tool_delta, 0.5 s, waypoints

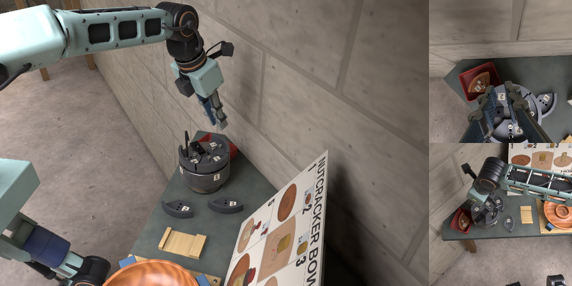R 0 497 714, 27 94 21, 66 -3 -75, 18. Base. Camera 674, -1 62 78, 100 1 0

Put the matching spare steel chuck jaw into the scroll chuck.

R464554491522490431500 B500500500
